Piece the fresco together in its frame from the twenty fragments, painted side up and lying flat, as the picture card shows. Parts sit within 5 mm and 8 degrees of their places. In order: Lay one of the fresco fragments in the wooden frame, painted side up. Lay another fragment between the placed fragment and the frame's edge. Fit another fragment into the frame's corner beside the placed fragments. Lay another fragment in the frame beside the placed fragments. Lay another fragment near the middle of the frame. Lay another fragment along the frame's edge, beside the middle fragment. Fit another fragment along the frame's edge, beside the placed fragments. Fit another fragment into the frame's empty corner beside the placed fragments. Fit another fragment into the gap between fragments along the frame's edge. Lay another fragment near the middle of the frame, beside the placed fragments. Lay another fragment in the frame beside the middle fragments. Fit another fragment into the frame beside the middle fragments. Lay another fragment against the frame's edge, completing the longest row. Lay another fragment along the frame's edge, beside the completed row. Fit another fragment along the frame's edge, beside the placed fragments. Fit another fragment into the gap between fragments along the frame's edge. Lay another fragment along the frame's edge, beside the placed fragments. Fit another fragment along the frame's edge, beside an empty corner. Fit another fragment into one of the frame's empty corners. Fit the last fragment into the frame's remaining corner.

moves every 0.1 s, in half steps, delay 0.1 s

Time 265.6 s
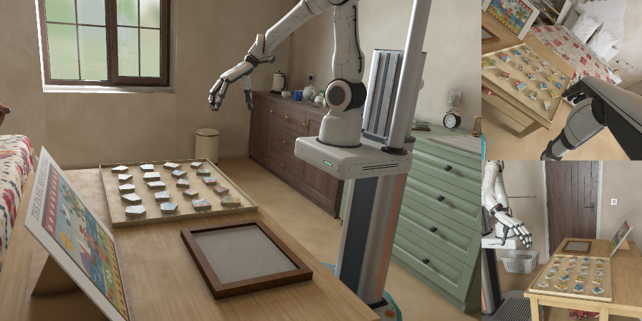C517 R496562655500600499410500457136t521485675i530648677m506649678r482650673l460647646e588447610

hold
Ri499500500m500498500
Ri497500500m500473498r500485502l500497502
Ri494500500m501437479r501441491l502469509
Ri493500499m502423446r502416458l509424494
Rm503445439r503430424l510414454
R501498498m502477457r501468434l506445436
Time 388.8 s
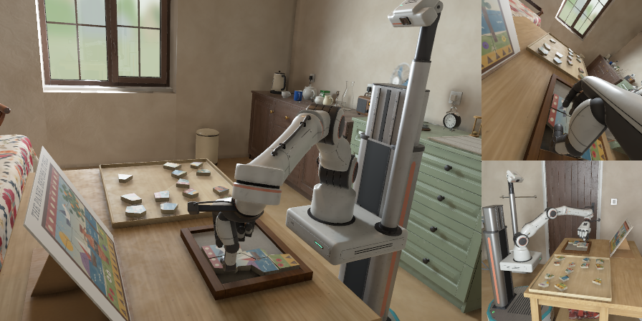C517 R499617447498599510477490597029t524531655i524601657m509562605r486557593l470556584e560544502

R498496512500498500500
R494496527500496500500
R483496560498490499500
R476498589499484497500
R472496611497482497500
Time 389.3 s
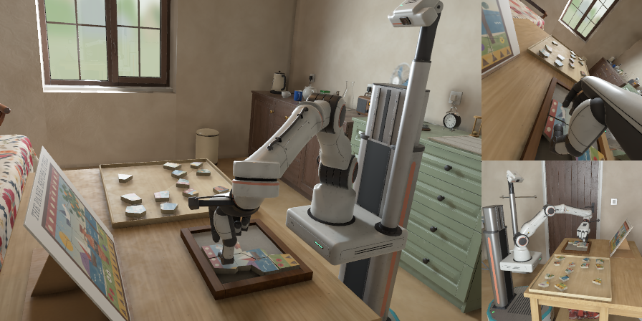C517 R496617459498600509469490595029t524531655i524601657m509562605r486557593l470556584e561533512

R469498620498480499500
R466496623498478499500
R466496623499478497500
R468496624500478500500
R468498622500478500500
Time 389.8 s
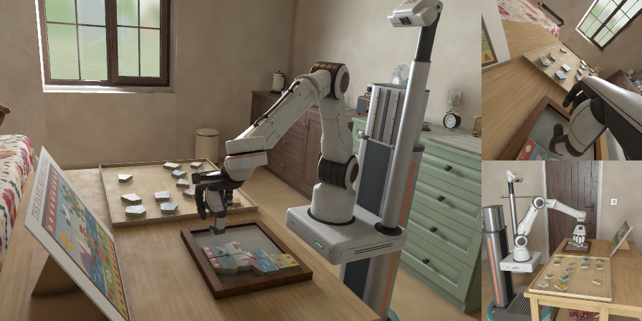C517 R486617491499600505450495587029t524531655i524601657m509562605r486558593l470556584e568516537

R465498625500478500500
R465496625500478500500
R465496625502478501500
R466496623501478503500
R466498621499478502500
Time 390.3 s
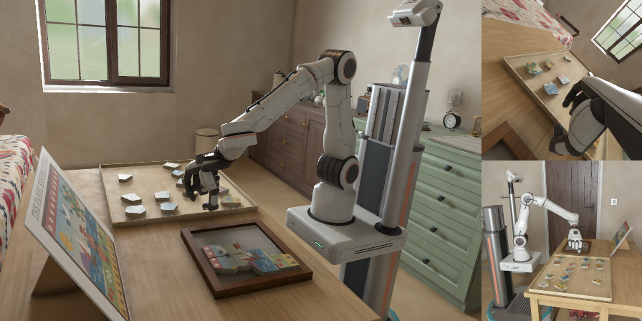C517 R477617520499600503434497575029t524531655i524601657m509562605r486558593l470556584e576509553

R466500623499478502500
R467506618501480503500
R471512606501482503500
R477514587501486503500
R482512564501490503500
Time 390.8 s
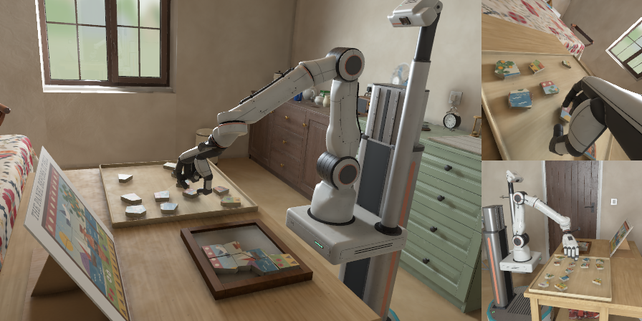C517 R467620552499600500420499560029t524531655i524601657m509562605r486558593l470556584e585507565

R490508539503494503500
R494502519
hold
R499498502502500501500
hold
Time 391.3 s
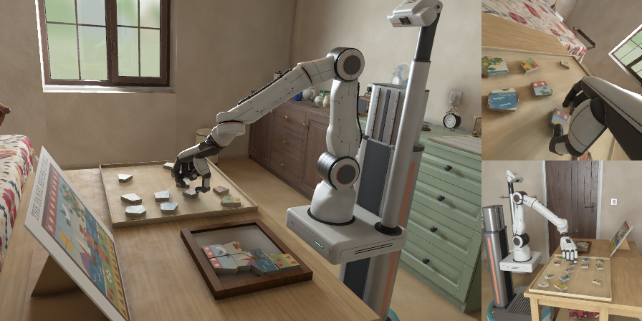C517 R465621558498600501418498558029t524531655i524601657m509562605r486558593l470556584e585507565

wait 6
R501500498
hold
hold
hold
R501502503
R503506503
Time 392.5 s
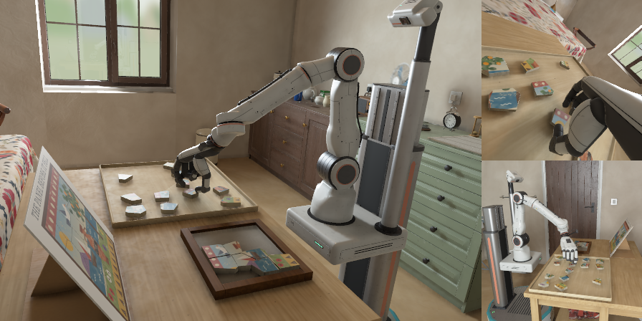C517 R465621558498600501418498558029t524531655i524601657m509562605r486558593l470556584e585507565

R503512503499498502500
R502514501
R502512501
R500508500
hold
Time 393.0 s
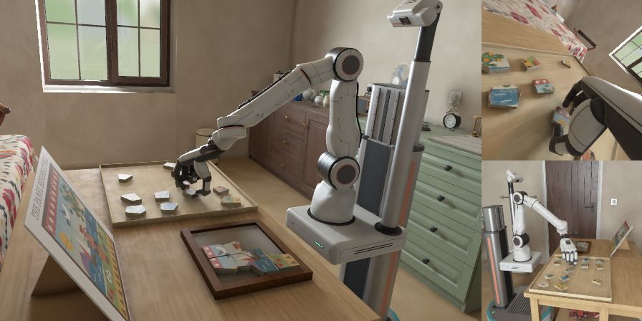C517 R466624558498600501418497557029t524531655i524601657m509562605r486558593l470556584e584507565

hold
hold
R502500501t500505500i500495500
R499502502
hold
Rt500505500i500494500
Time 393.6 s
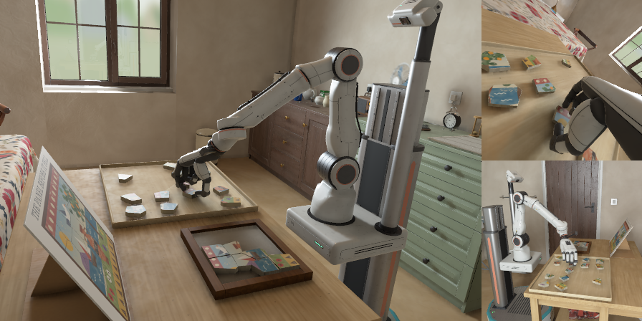C517 R465625558497600501418497557023t524535655i524597657m509562605r486558593l470556584e583507565

R502498501t500500499
Rt500501499i500498499
Rt500503498i501497498m500500498r500500498l500500498
Rm500500496r500500496l500500497
R500496500t501506499i501496499m500500495l500500496
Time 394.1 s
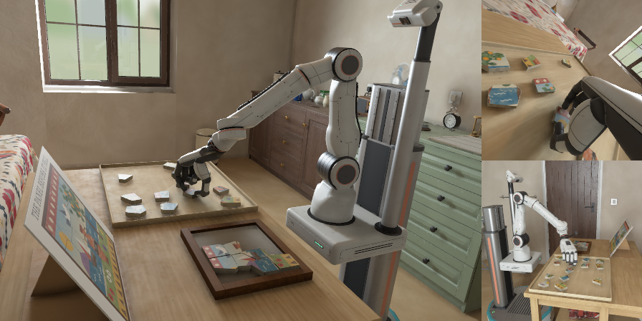C517 R465625558497600501418497557021t524536655i524595657m509562605r486557593l470556584e583507565

R500492500i501495499m500500496r499501496l501501497
R500486500t501506498i501494498m500500496r499501497l501501497
R502480501t500507498m500500497r500501497l500501497
R502474501i500493497m500500497r500501497
R502474501
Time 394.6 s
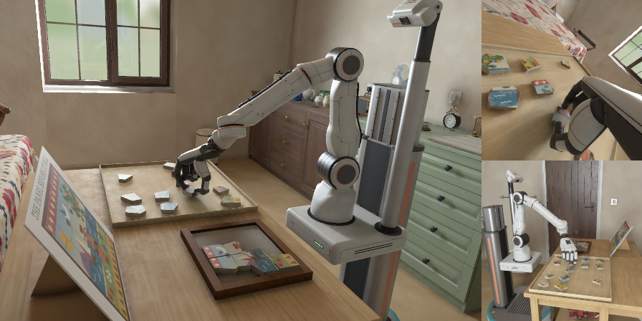C517 R465623558497600501418497557021t524537655i524595657m509562598r486558587l470557579e585507565

R500478500t501509497i501491496m500500497r500501497l501501498
R500484500
Rt501510497i502490496m500501497r500501497l501501498
hold
Rt501511496i502489496m500501497r499501498l500501498
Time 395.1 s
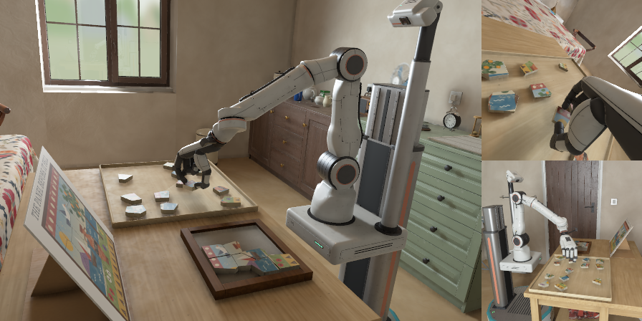C517 R465618558497600501418497557021t524537655i524595657m509563594r486559583l470558576e587507566

hold
R502498501t501512496m500500497r499501498l500501498
R504492493
R507488477498496499500
R517484447498488499500
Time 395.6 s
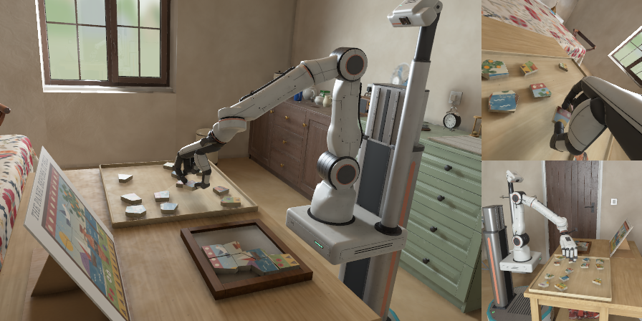C517 R466617557497600501417497556021t524537655i524595657m509563589r485561580l469560573e588507566

R526482418500480500500
R531486394500476500500
R534494385499474497500
R538498380499472497500
R535498381497472497500
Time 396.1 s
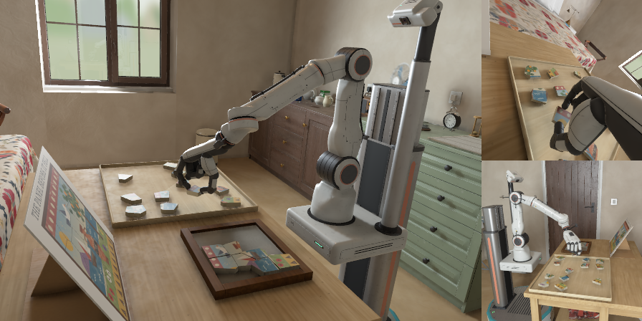C517 R473614534497600501409497541021t524537655i524595657m509563589r485561580l469560573e591507566

R535500381497472497500
R535500381496472499500
R537500382494472498500
R538500380494472498500
R535498381496472499500
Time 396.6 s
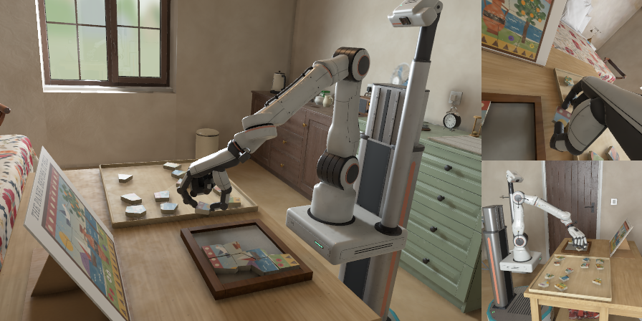C517 R484614498498600500401498514021t524537655i524595657m509563589r485561580l469560573e588507562

R535498381497472497500
R534498379496472499500
R535498381496472499500
R535500381496472499500
R534500383494474498500
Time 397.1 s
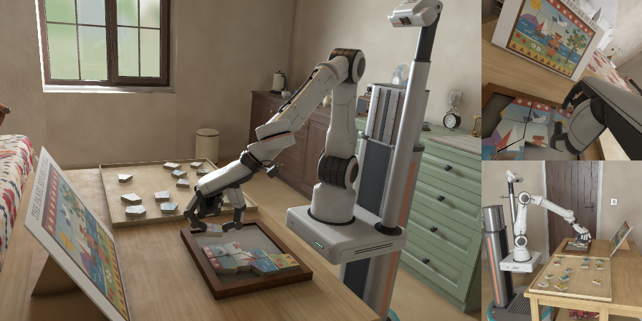C517 R493614468498600500400498491021t524537655i524595657m509563589r485561580l469560573e583508554

R533504387494474498500
R530508396496476501500
R524510417496480501500
R518508441496486499500
R511504466496492499500
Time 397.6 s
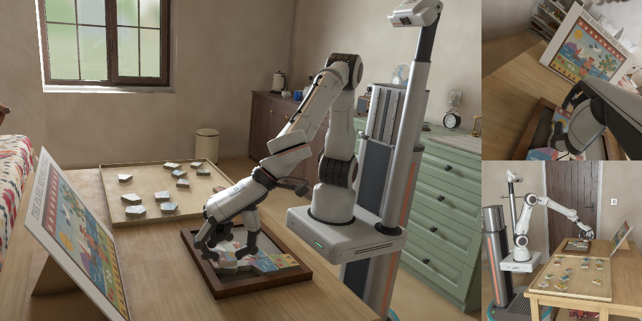C517 R502616438499600498405498468021t524537655i524595657m509563589r485561580l469560573e578512539

R503502484496496501500
hold
R499498502
hold
hold
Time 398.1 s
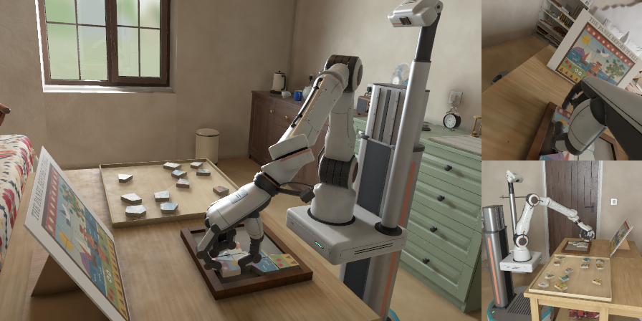C517 R503617434499600496406498466021t524537655i524595657m509563589r485561580l469560573e578513538

R501498503
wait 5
R501496504
hold
hold
hold
R499500502500498500500
R501502504
